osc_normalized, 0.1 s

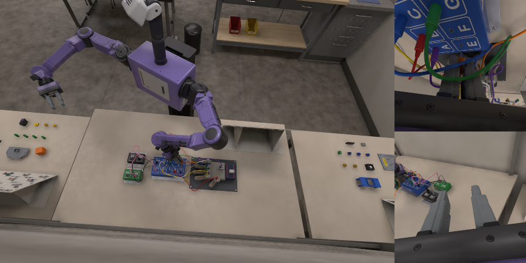R 508 -345 1118, 41 88 -24, 91 -42 0, 34. L 348 317 881, 1 62 -79, -100 2 0, 10. Base. Camera 636 546 1960, -43 -21 -88, -53 85 6

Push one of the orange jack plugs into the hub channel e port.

[0.000, 0.000, 0.000, 0.000, 0.000, 0.000, 0.27, 0.010, -0.002, -0.014, 0.000, 0.000, 0.000, 1.00, 0.000, 0.000, 0.000]
